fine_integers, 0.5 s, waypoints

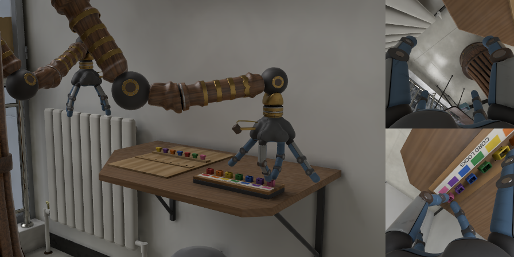R 364 -825 59, 0 0 -100, 98 -18 0, 12, tips 0 -16 178, 144 0 159, 0 16 179, -142 0 161. L 592 85 175, 0 0 -100, 0 -100 0, 195, tips 0 110 179, 110 0 179, 0 -110 179, -110 0 179. Camera -939 -1260 432, 87 47 -17, 48 -88 0
36416,-82525,5901,24075,20173,-33,1188,0,-1579,17836,14415,2,15932,1,1569,17853,-14179,2,16134,59151,8452,17485,-31404,-2,19,19540,0,10978,17883,10975,5,17883,1,-10975,17883,-10982,5,17879

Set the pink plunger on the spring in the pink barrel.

39681,-77745,8685,24097,20165,-42,2259,0,-2111,17838,14625,2,15724,1,2122,17861,-14670,2,15689,59156,8453,17485,-31403,-6,18,19540,0,10978,17883,10975,5,17883,1,-10975,17883,-10982,5,17879
